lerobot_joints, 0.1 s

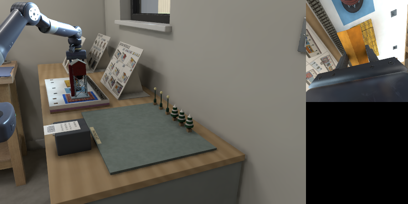R joints -44 59 43 0 77 -41, 505 437 115, 1 0 -100, -100 9 -1, 51. Torso joints 512. Base. Camera 303 -1121 452, 39 86 -33, 91 -40 1
{"j1.pos": -44.5, "j2.pos": 59.2, "j3.pos": 42.8, "j4.pos": -0.2, "j5.pos": 77.3, "j6.pos": -40.5, "grip.pos": 47, "t1.pos": 511.7, "forward.pos": 0.0, "left.pos": 0.0, "turn_left.pos": 0.0}

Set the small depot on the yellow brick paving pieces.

{"j1.pos": -47.2, "j2.pos": 58.2, "j3.pos": 46.8, "j4.pos": -0.1, "j5.pos": 74.1, "j6.pos": -42.5, "grip.pos": 41, "t1.pos": 511.7, "forward.pos": 0.0, "left.pos": 0.0, "turn_left.pos": 0.0}
